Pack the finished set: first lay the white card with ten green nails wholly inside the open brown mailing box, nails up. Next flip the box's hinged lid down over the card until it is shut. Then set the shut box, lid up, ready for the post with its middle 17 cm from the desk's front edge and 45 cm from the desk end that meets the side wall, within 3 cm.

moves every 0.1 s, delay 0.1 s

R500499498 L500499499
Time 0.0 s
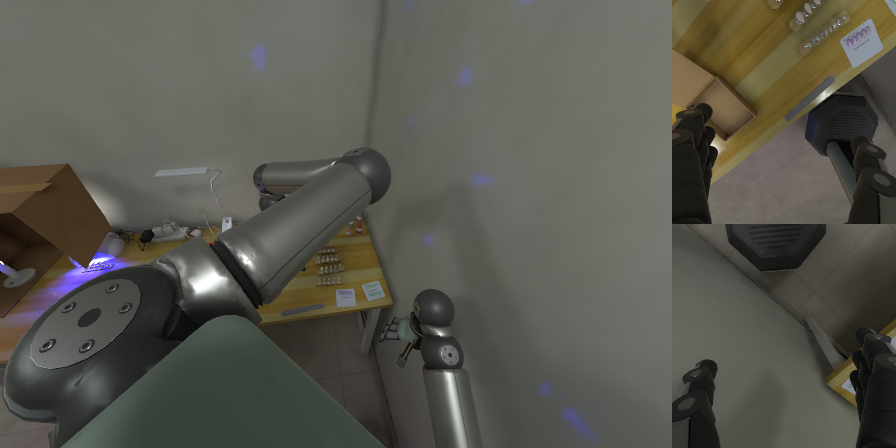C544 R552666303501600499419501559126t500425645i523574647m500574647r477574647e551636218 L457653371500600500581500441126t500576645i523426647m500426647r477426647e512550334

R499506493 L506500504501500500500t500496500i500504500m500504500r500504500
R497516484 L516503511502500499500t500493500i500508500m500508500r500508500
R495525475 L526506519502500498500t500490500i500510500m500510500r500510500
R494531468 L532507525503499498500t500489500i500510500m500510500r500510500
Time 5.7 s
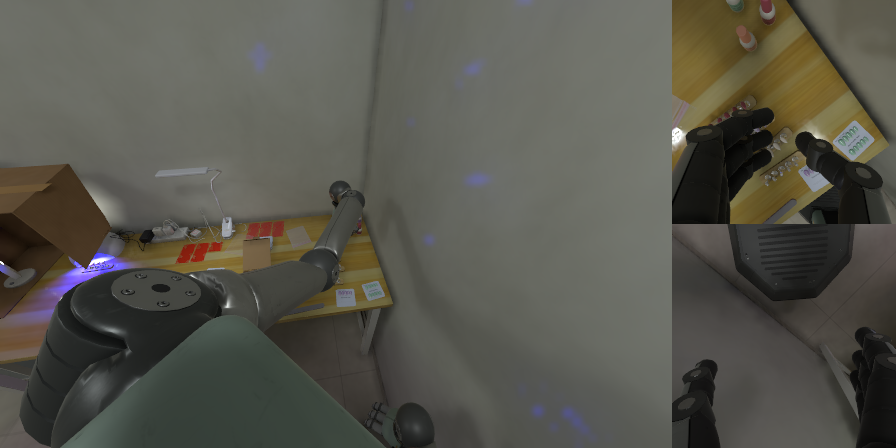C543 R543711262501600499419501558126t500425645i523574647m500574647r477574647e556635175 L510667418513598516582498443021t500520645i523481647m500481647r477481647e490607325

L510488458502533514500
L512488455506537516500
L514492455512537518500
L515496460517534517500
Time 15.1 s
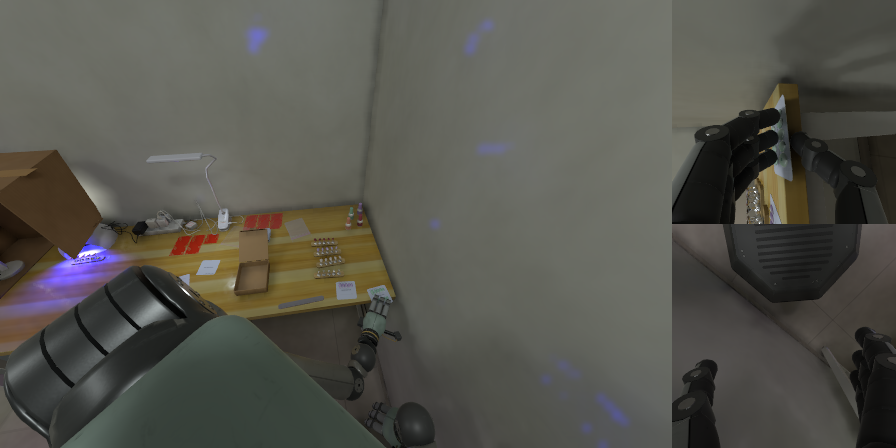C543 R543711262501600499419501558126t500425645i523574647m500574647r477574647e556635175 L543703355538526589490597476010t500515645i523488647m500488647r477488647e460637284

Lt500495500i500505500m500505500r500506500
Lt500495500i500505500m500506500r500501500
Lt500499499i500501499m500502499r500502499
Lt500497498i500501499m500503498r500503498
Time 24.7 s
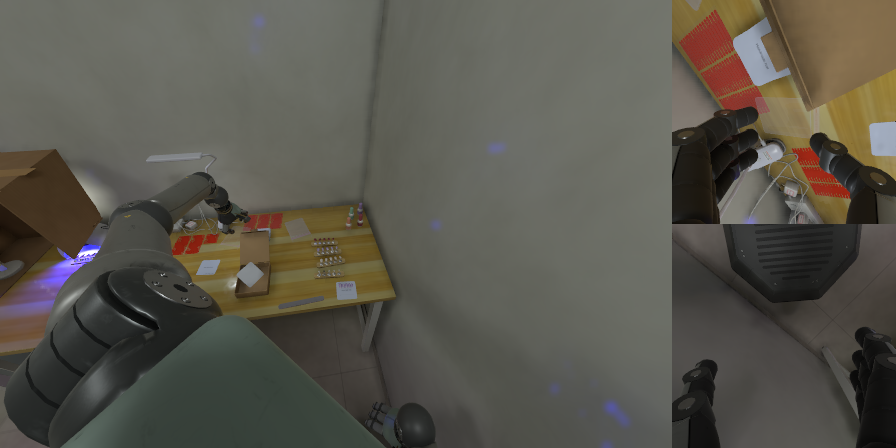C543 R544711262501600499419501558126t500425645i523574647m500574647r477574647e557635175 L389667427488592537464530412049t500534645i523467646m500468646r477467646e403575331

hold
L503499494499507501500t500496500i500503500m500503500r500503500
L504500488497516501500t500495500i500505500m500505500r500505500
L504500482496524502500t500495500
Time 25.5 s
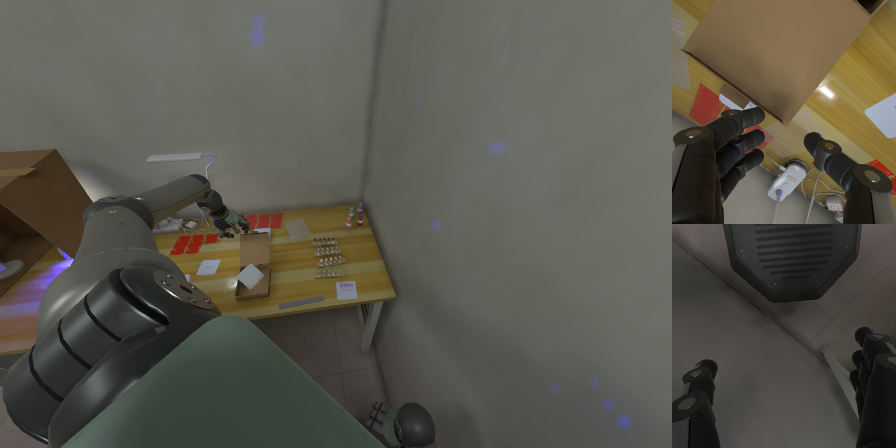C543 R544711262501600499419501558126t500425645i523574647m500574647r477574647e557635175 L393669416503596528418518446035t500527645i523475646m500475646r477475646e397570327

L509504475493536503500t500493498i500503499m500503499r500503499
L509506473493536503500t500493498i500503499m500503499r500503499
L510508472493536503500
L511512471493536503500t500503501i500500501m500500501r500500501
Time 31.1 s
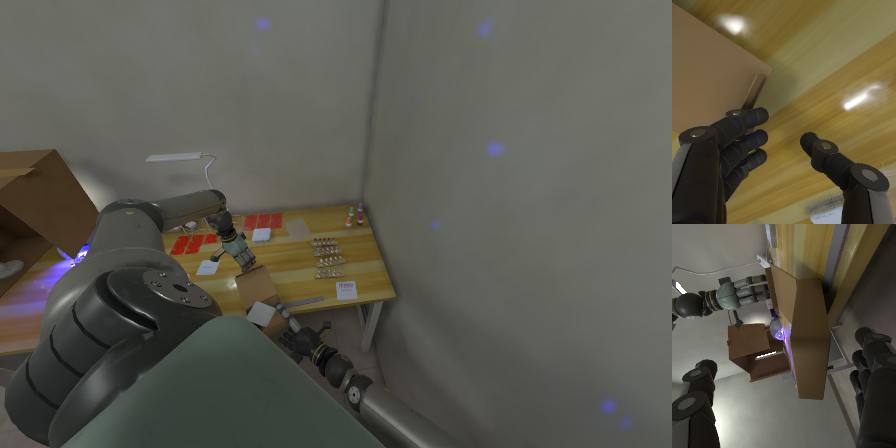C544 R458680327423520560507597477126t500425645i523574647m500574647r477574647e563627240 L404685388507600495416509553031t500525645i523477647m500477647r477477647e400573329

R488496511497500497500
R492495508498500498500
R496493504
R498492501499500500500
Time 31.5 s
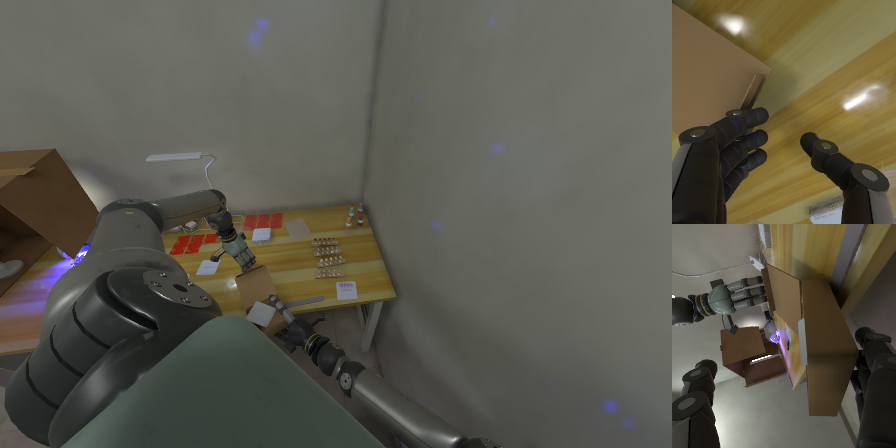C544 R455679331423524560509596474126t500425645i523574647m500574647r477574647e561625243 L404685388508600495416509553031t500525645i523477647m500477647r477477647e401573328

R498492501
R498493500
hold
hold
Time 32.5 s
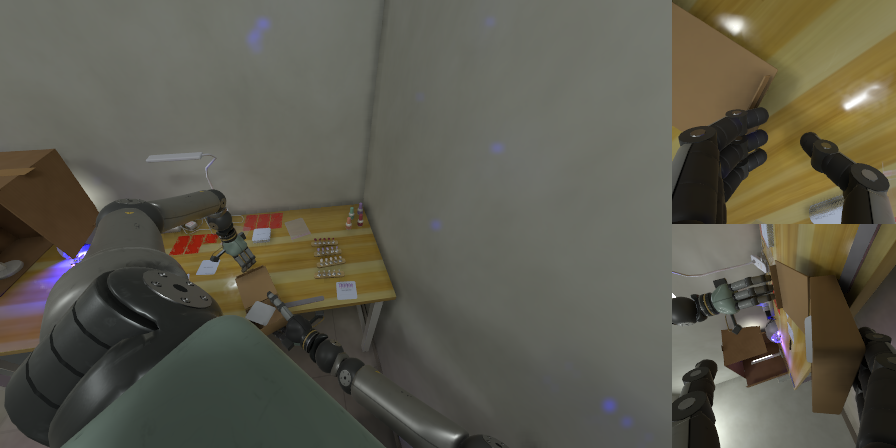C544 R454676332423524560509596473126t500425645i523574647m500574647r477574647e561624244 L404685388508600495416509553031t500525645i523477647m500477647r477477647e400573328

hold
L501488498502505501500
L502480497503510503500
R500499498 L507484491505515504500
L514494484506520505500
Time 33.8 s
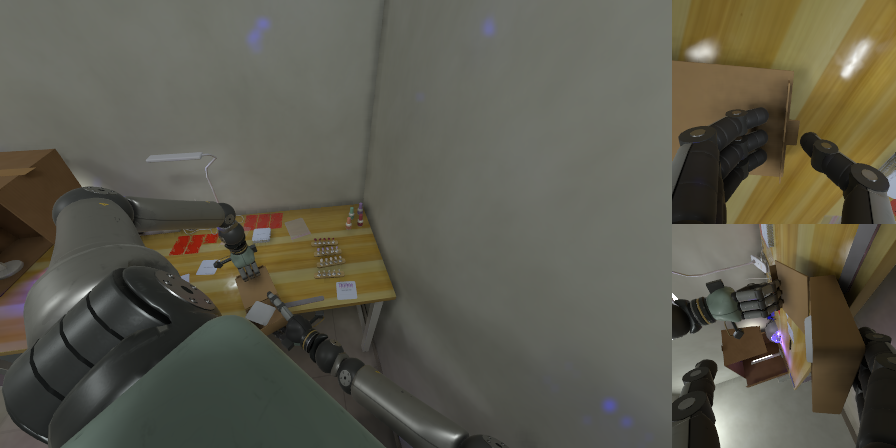C544 R454676332423524560509596473126t500425645i523574647m500574647r477574647e561624244 L412687380496600507447492584031t500525645i523477647m500477647r477477647e394565324

hold
hold
hold
L499499501t500499500i500502500m500502500r500502500
L499498502t500496500i500505500m500505500r500505500
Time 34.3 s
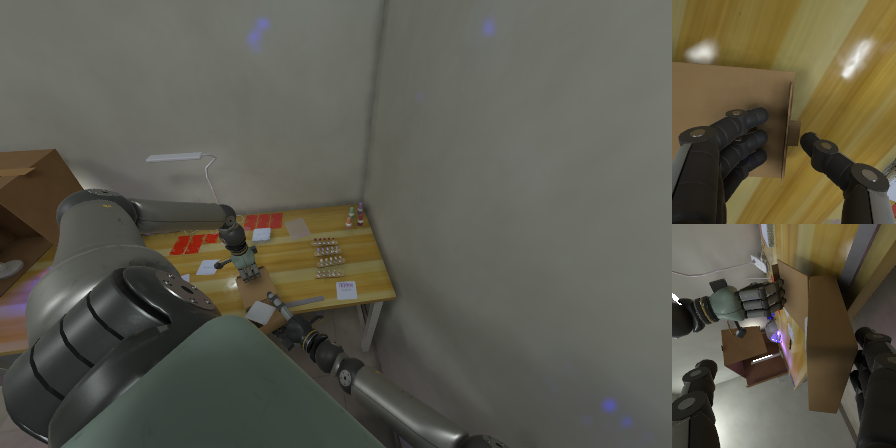C544 R454676332423524560509596473126t500425645i523574647m500574647r477574647e561624244 L412687380496600507447492584031t500525645i523477647m500477647r477477647e394565324

L499498501r500505500
Lt500496500i500505500m500505500r500506500
Lt500496500i500505500m500505500r500506500
Lt500496500i500505500m500505500r500506500
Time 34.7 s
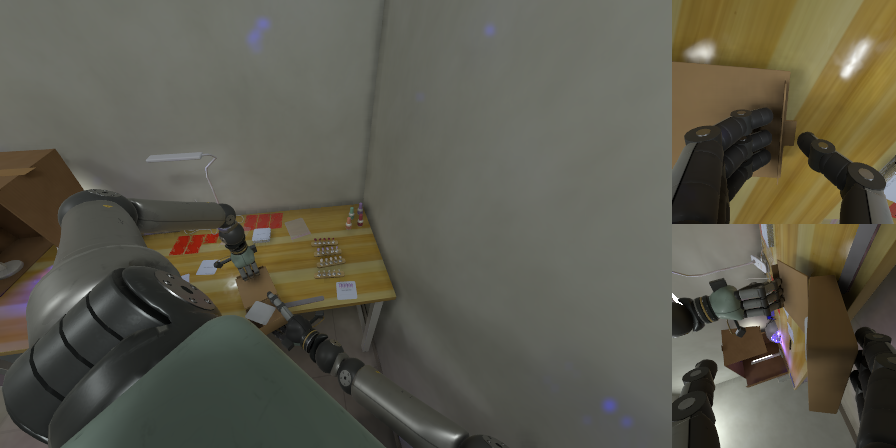C544 R454676332423524560509596473126t500425645i523574647m500574647r477574647e561624244 L412687381496600507447492584023t500522645i523481647m500481647r477481647e394565324

Lt500496500i500505500m500505500r500506500
Lt500496500i500505500m500505500r500506500
Lt500496500i500505500m500505500r500506500
Lt500496500i500505500m500505500r500506500
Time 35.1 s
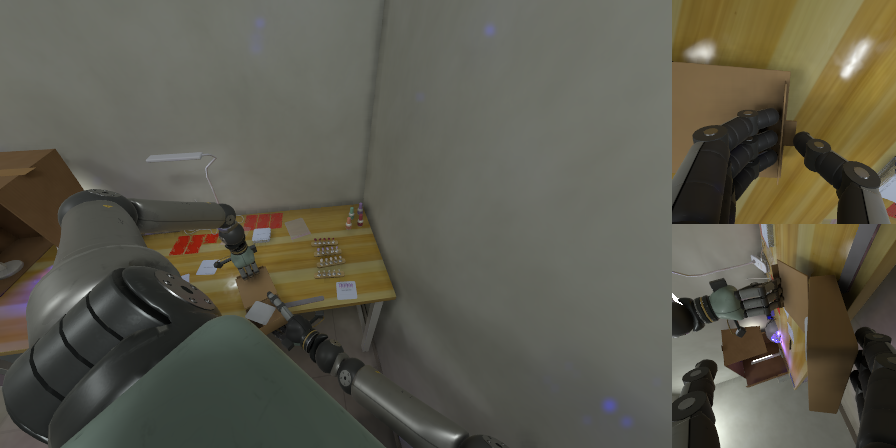C544 R454676332423524560509596473126t500425645i523574647m500574647r477574647e561624244 L412687381496600507447492584012t500517645i523487647m500488647r477489647e394565324

Lt500496500i500505500m500505500r500506499
Lt500496500i500505500m500505500
Lt500496501i500505500m500505500
Lt500496500r500502500
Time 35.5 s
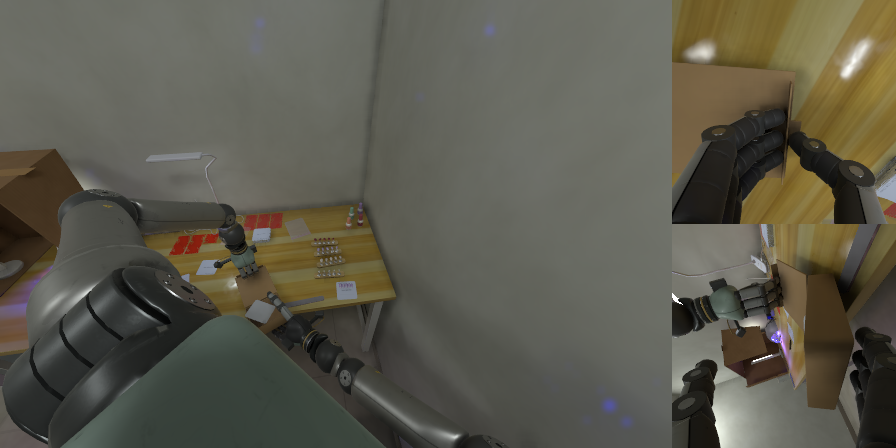C544 R454676332423524560509596473126t500425645i523574647m500574647r477574647e561624244 L412687381496600507447492584002t500513645i523493647m500493647r477494647e394565324

Lt500495500
L499498506501502500500t500498498i500501499m500502499r500501499
L497498514501504501500t500495497i500503498m500503498r500503498
L497498518501504501500t500495497i500504498m500504498r500504498
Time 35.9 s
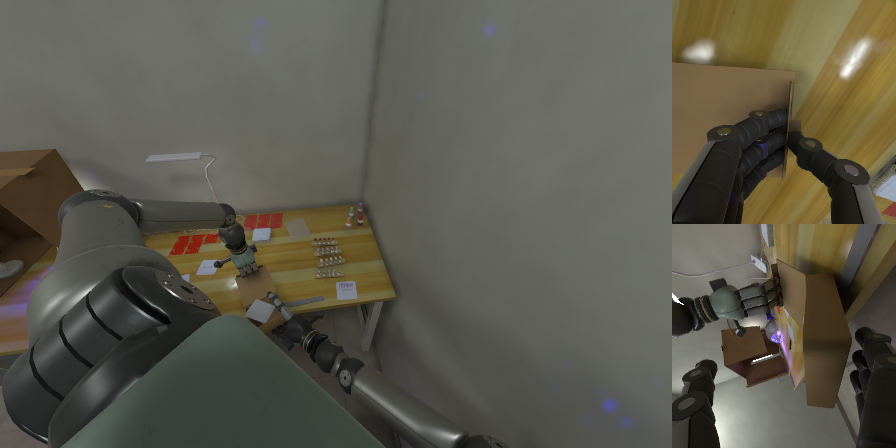C544 R454676332423524560509596473126t500425645i523574647m500574647r477574647e561624245 L411687382496600508448491585000t500511645i523494647m500495647r477495647e394565324

L497497519502504501500t500494498
L496495522503505501500t500494498
L496493523504506502500
L496491525505506502500
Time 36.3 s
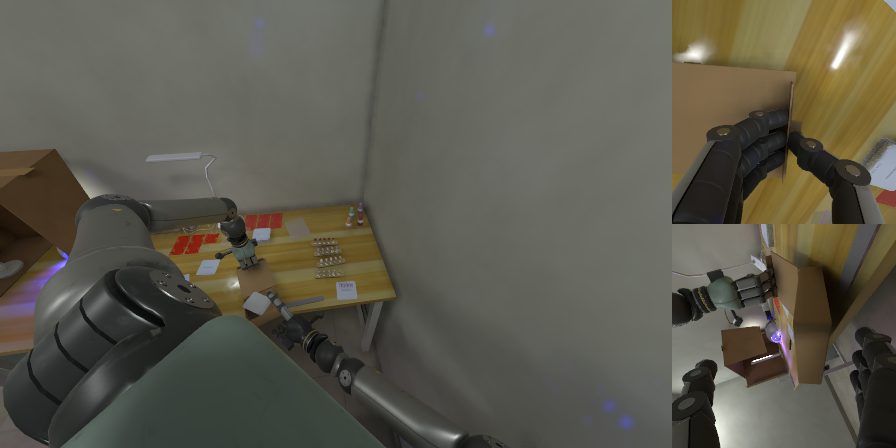C544 R454676332423524560509596473126t500425645i523574647m500574647r477574647e561624244 L409686393495599511455488588000t500511645i523495646m500495646r477495646e398570327

L497491525506506503500
L497489525508506503500
L499488524510507503500
L498487522510506503500
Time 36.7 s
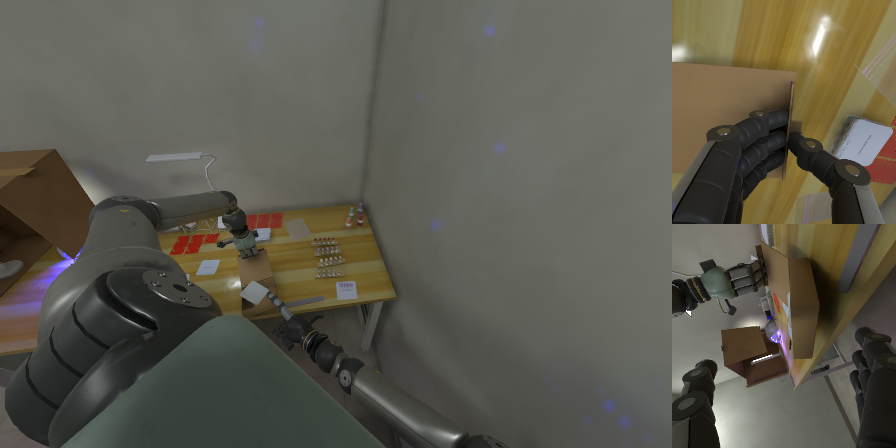C544 R454676332423524560509596473126t500425645i523574647m500574647r477574647e561624244 L408682403493598520463479591000t500511645i523495646m500495646r477495646e399571328

L499487520510506503500
L499487519510506503500
L499489516510505503500
L499489515510505502500
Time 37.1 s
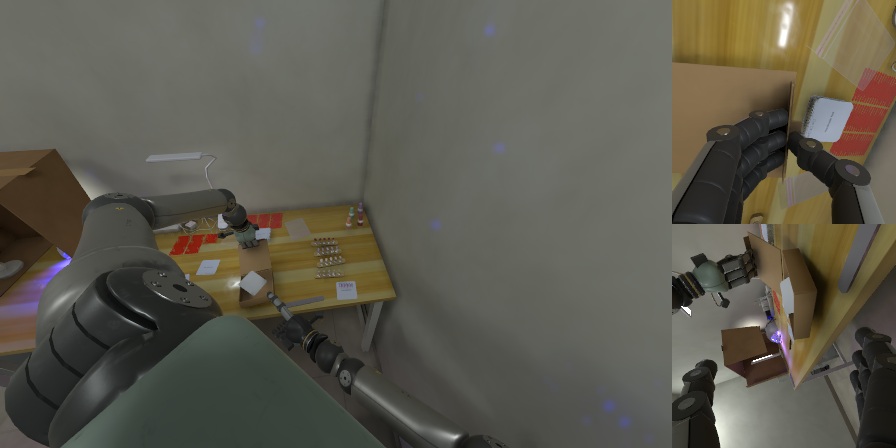C544 R454676332423524560509596473126t500425645i523574647m500574647r477574647e561624244 L407677413490593534473465590000t500511645i523495646m500495646r477495646e398569327

L500489514509505502500
L500490512508504502500
L501493509506503501500
L500494508505503501500
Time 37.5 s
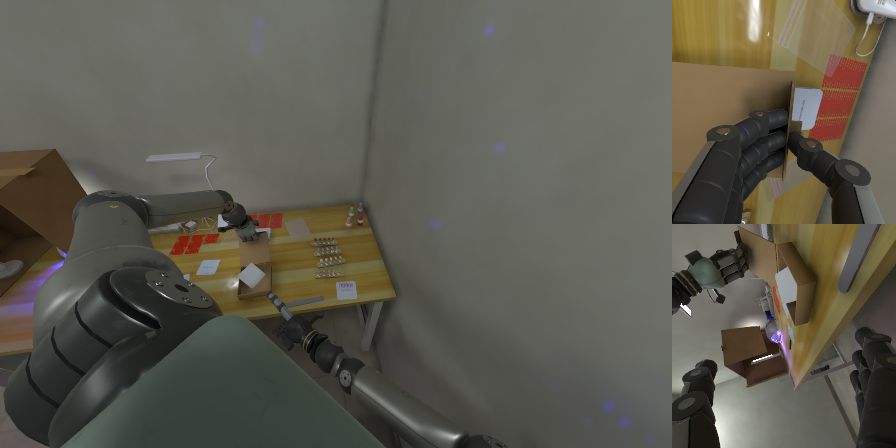C544 R454676332423524560509596473126t500425645i523574647m500574647r477574647e562624244 L407673421490587548481451585000t500511645i523495646m500495646r477495646e396567326

L500494507505503501500
L500496504
hold
L500498499501500500500
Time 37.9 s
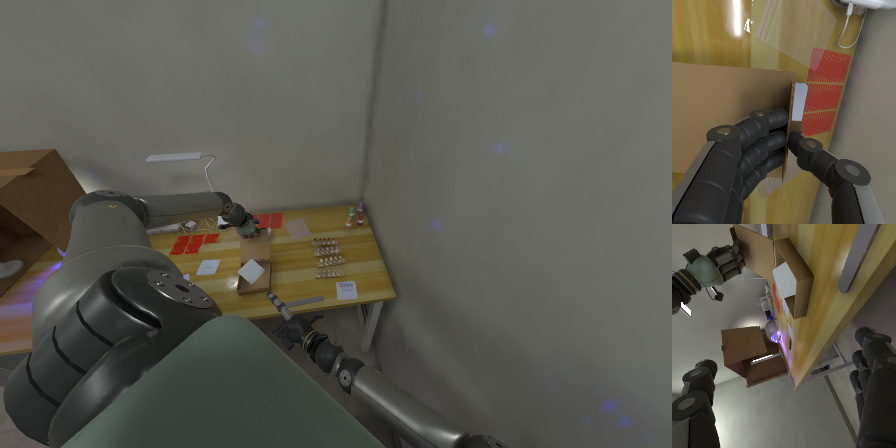C544 R454676332423524560509596473126t500425645i523574647m500574647r477574647e562624244 L407671424491585552485447583000t500511645i523495646m500495646r477495646e396567326

hold
hold
hold
hold
R501508486497499503500 L500500499t500496498i500502499m500502499r500502499
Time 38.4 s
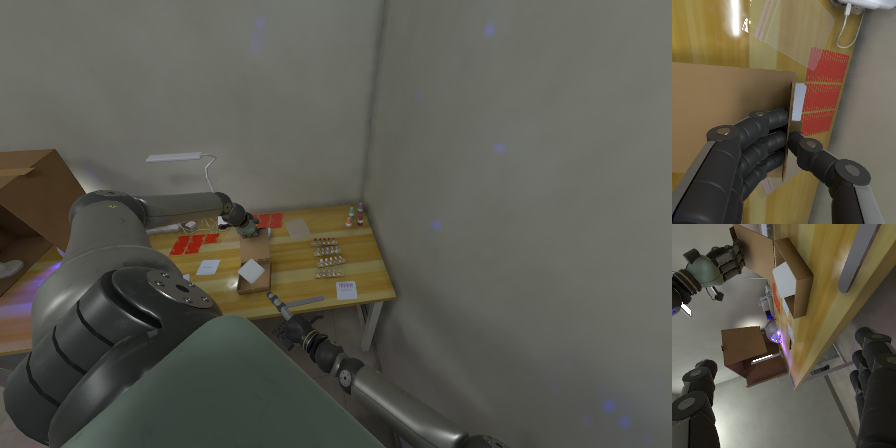C544 R454676332423524560509596473126t500425645i523574647m500574647r477574647e562624244 L407671424491584553485446583000t500511645i523495646m500495646r477495646e396567326

R502517472494498507500 Lt500499500i500501500m500501500r500501500
R502524461492497510500 L501500499t500501500i500499500m500499500r500499500
R502527456490496511500 L501500500
R503530453489495511500 L501499499t500501500i500498500m500498500r500498500
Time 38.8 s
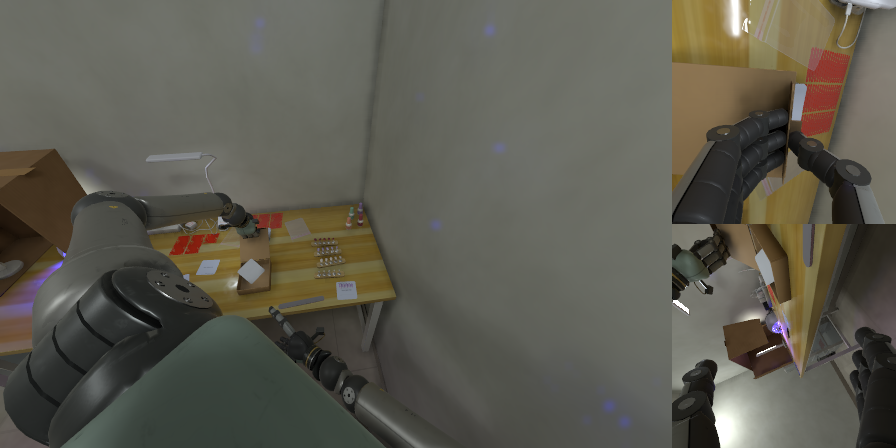C544 R455686316418521553498592461126t500425645i523574647m500574647r477574647e563629236 L406672424491584553485446583000t500512645i523494647m500494647r477494646e396567326

R502529454489495511500 L500496497t500501500
R502526460490496509500 L500487492t500504500i500496500m500496500r500496500
R502521467492497507500 L502480486499499499500t500508500i500490500m500490500r500490500
R501511481495498504500 L502482481497495497500t500511500i500487500m500487500r500487500
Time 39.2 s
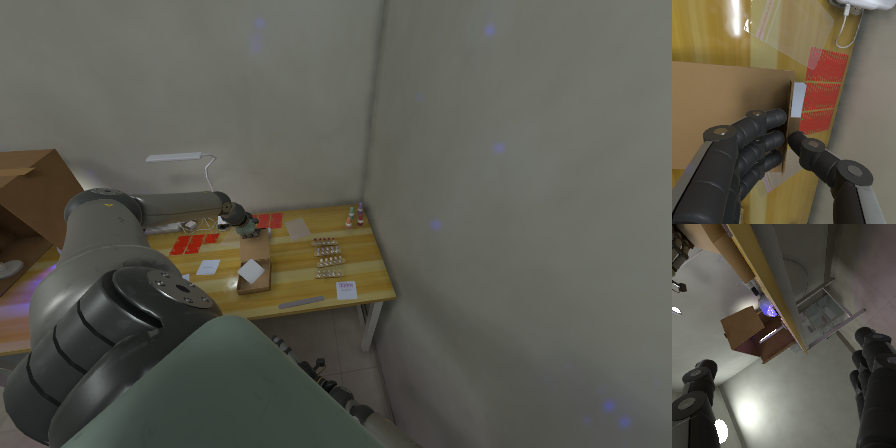C544 R456697299413517546489584448126t500425645i523574647m500574647r477574647e562632228 L407668422491585552484447583007t500515645i523491646m500491647r477491646e394563325

L503490478493490496500t500512500i500486500m500486500r500486500
R500499500 L504500478490486494500t500508500
L504507479489484493500t500504500
L502510478488483492500t500501500
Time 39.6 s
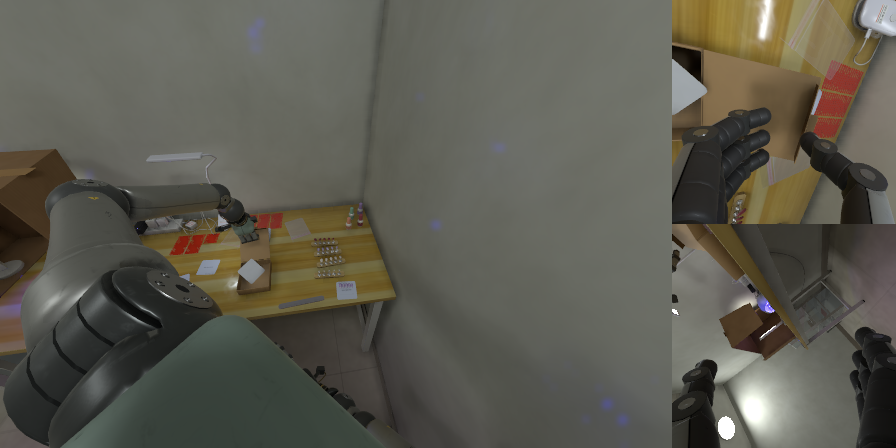C543 R456698298412517545488583446126t500425645i523574647m500574647r477574647e562633228 L408667414490590542467457584030t500525645i523478646m500478647r477478646e393560325

L500510477488482492500
L497512476488482493500
L495514477488483493500
L493516478488483492500
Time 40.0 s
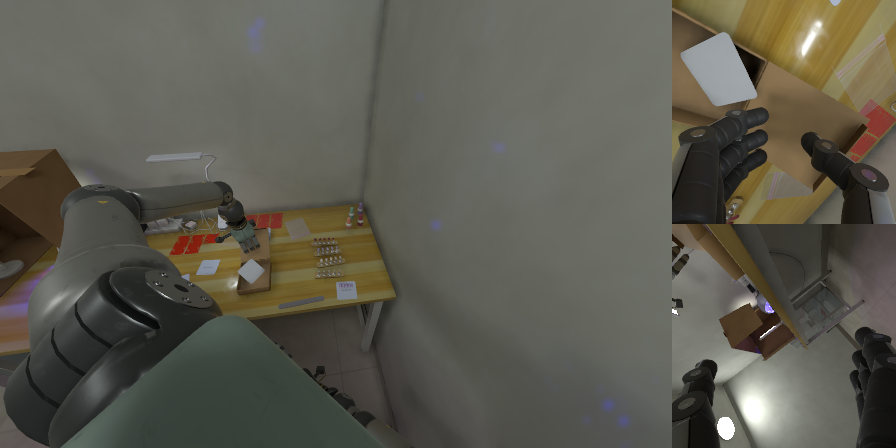C544 R456698298412517545488583446126t500425645i523574647m500574647r477574647e562633228 L407674403493598520438480576032t500526645i523477646m500477647r477477646e396565326

L493516478488483492500
L491516478488483493500
L491516478489483493500
L493513481491486494500
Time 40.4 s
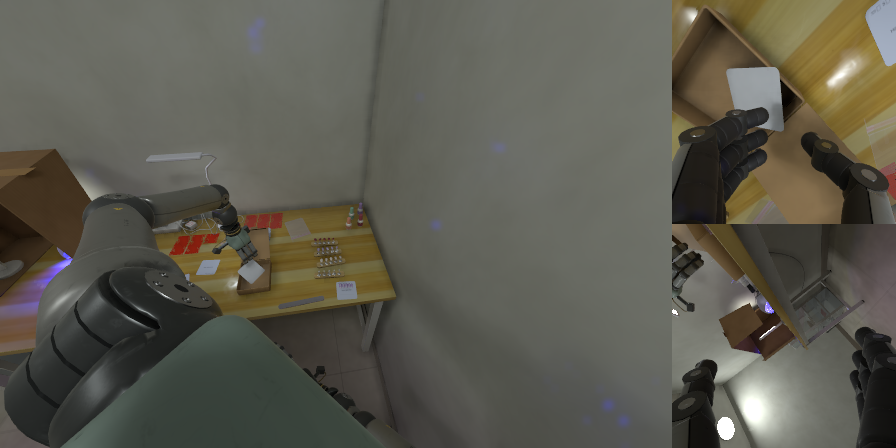C544 R456698298412517545488583446126t500425645i523574647m500574647r477574647e562632227 L404681393502600503419500559032t500526645i523477646m500477647r477477646e399571328

L495509485493490496500
L498504492496495498500
hold
hold
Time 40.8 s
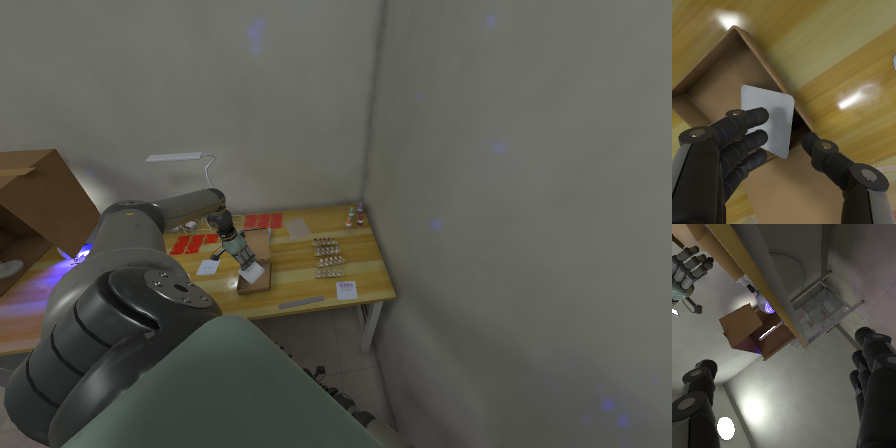C544 R456698298412517545488583446126t500425645i523574647m500574647r477574647e562632227 L403684390506600496414507550032t500526645i523477646m500477647r477477646e401574329

L500498498
L500499498500500499500
L500505500498500496500
L502511500496500493500e532521518
L505512499496500493500e538520520
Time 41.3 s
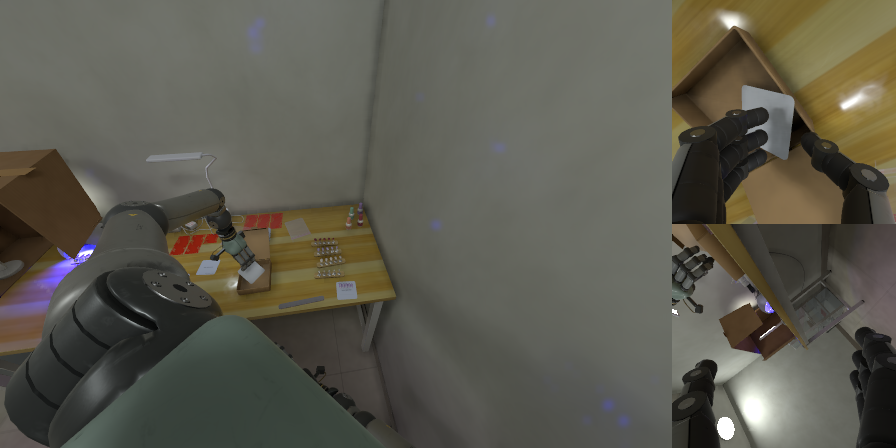C543 R456698298412517545488583446126t500425645i523574647m500574647r477574647e562633228 L403685390509599495414510550032t500526645i523477646m500477647r477477646e403576330

L506508500497500495500e535513517
L507506497e519509509
L508507495e506508501
L504506493
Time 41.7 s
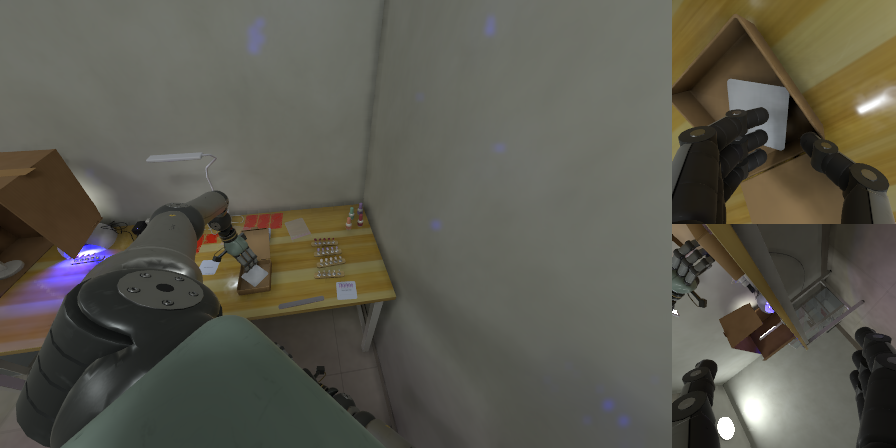C544 R456698298412517545488583446126t500425645i523574647m500574647r477574647e561632227 L405690390517598490415520550031t500525645i523477646m500477647r477477646e415582336

L505504494
L504501495
hold
hold
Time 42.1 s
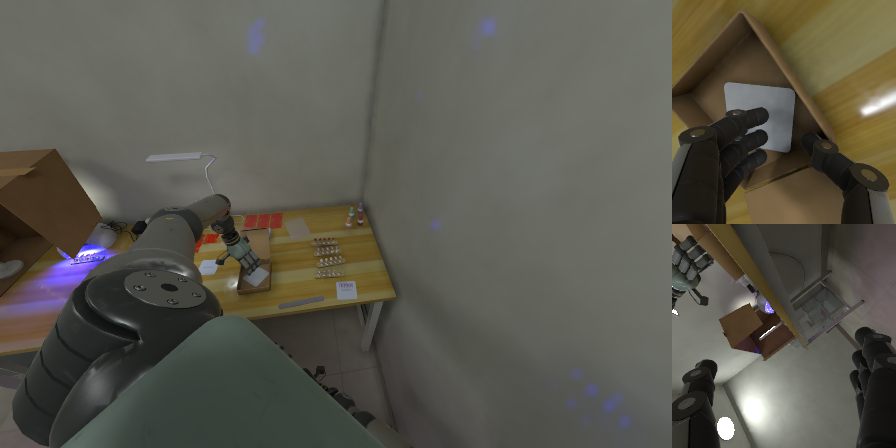C544 R456698298412517545488583446126t500425645i523574647m500574647r477574647e562632227 L407692389517598490415519550031t500525645i523477646m500477647r477477646e414583335

hold
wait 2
L501499496
hold
L500498496
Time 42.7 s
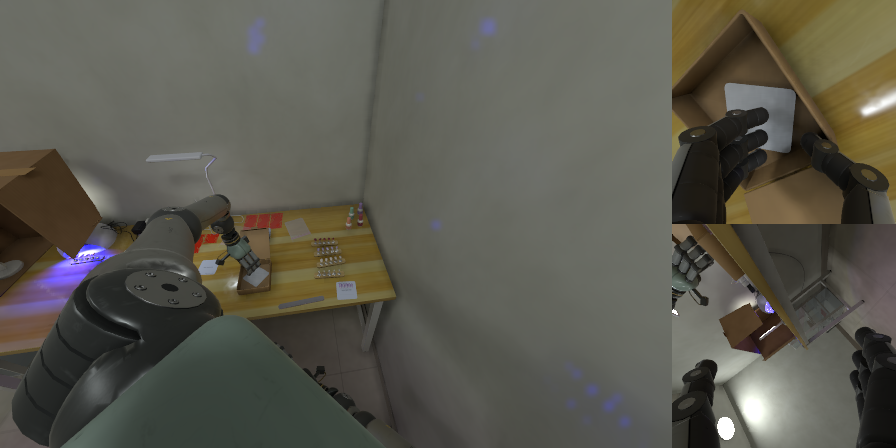C544 R456698298412517545488583446126t500425645i523574647m500574647r477574647e562632227 L407692388517598490415519549031t500525645i523477646m500477647r477477646e413583334

hold
hold
L502489497501502500500t500501500i500498500m500498500r500498500
L503480497501505500500t500505500i500495500m500495500r500495500
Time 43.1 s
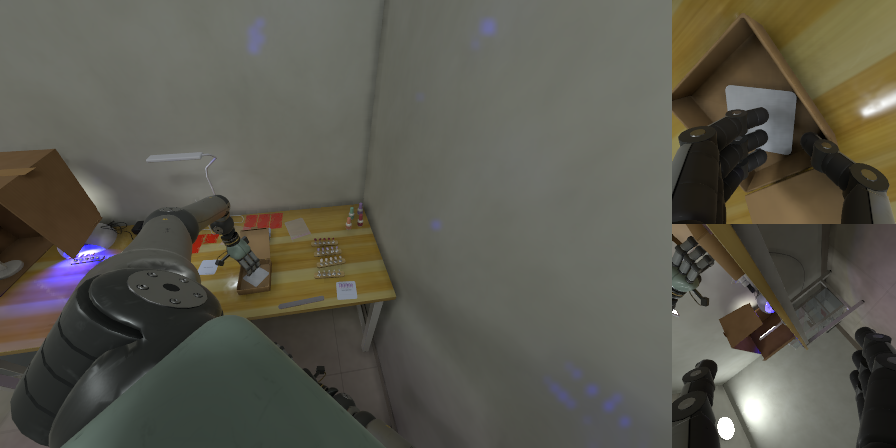C544 R456698298412517545488583446126t500425645i523574647m500574647r477574647e562632227 L407692388517598490416519550031t500525645i523477646m500477647r477477646e410581333

L502479496501509500500t500508500i500491500m500491500r500491500
L504484495502512500500t500511500i500489500m500489500r500489500
L505489495503516500500t500512500i500488500m500488500r500488500
L505493495503519501500t500513500i500488500m500488500r500488500
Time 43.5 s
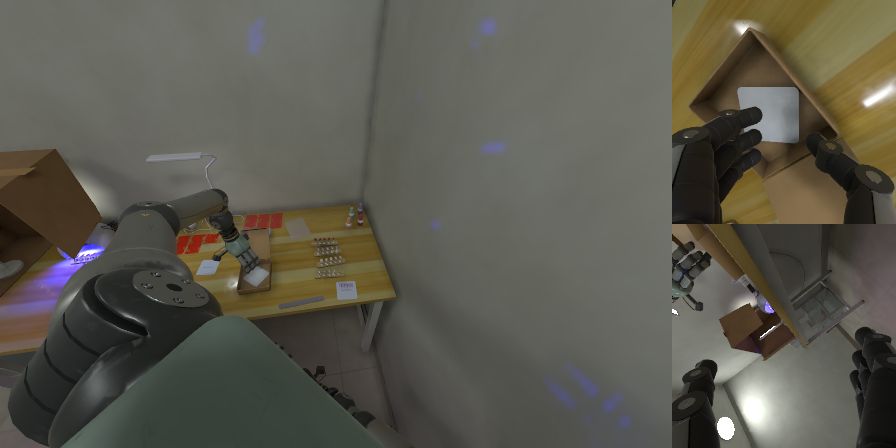C544 R456698298412517545488583446126t500425645i523574647m500574647r477574647e562632228 L408685387515598490422518560045t500532645i523469647m500469647r477469647e405576331

L505496495503522501500t500513500i500488500m500488500r500488500
L505498495504525501500t500513500i500488500m500488500r500488500
L504499495504525501500t500512500i500489500m500489500r500489500
L505500495504526501500
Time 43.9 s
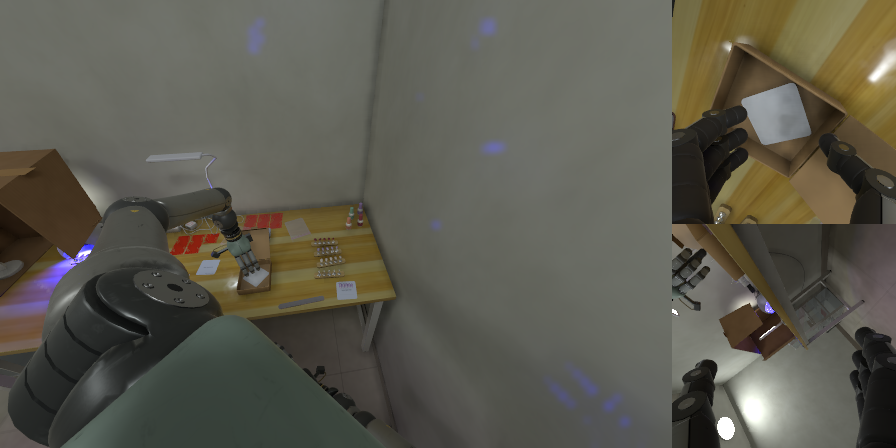C544 R456698298412517545488583446126t500425645i523574647m500574647r477574647e562632227 L410684386510599490446514583072t500545645i523455647m500455647r477455647e402573330

L506500495503525500500
L505501495504525500500
L505501495504525501500
L504501494504526501500
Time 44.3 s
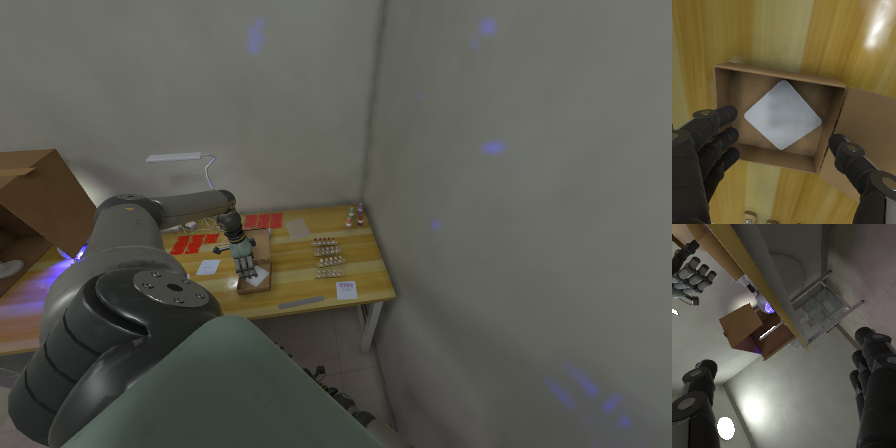C544 R456698298412517545488583446126t500425645i523574647m500574647r477574647e562632227 L412684385506600493481508598087t500553645i523448647m500448647r477448647e400571329

L505500495504525501500
L504500495504525501500
L505501495504525500500
L505501495504524500500
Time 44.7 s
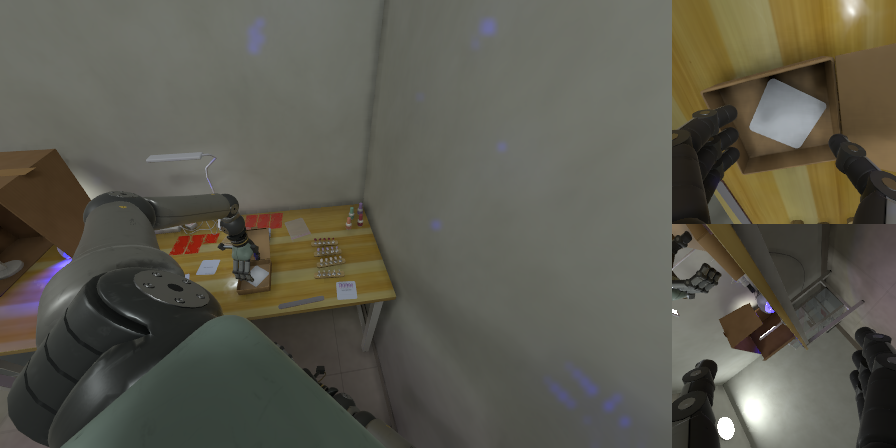C544 R456698298412517545488583446126t500425645i523574647m500574647r477574647e562632227 L414685383502600496520503598088t500553645i523448647m500448647r477448647e398568328

L504500496503520501500
L502500497502514501500
L502500498501507500500
L501499498
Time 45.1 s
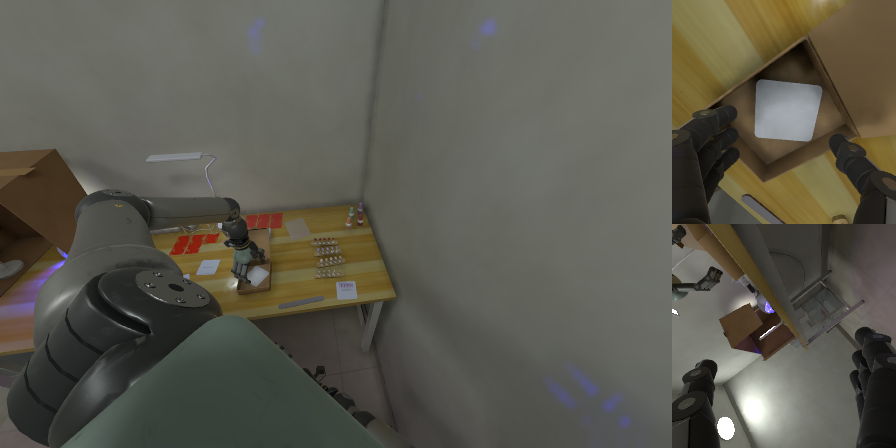C544 R456698298412517545488583446126t500425645i523574647m500574647r477574647e562632228 L416686382500600500549500587088t500553645i523448647m500448647r477448647e397567327

hold
L500498499500500500500
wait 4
L500499499
L500499500
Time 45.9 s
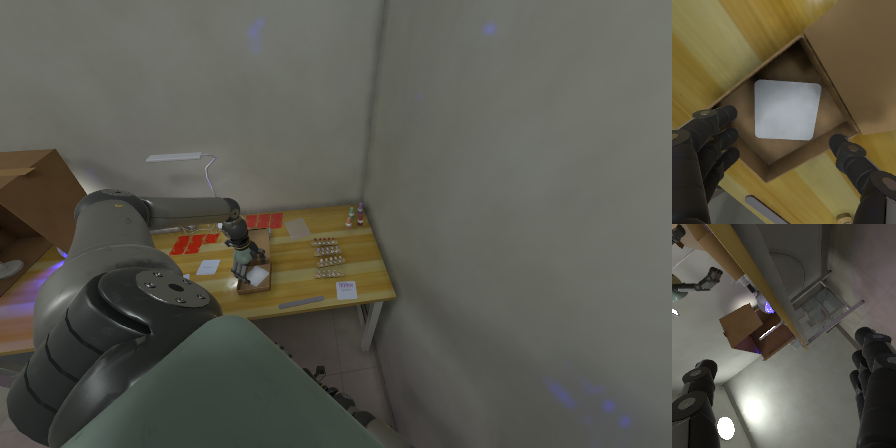C544 R456698298412517545488583446126t500425645i523574647m500574647r477574647e562632228 L416686382501600500549500587088t500553645i523448647m500448647r477448647e397567327

hold
hold
hold
L501508499
L501517499
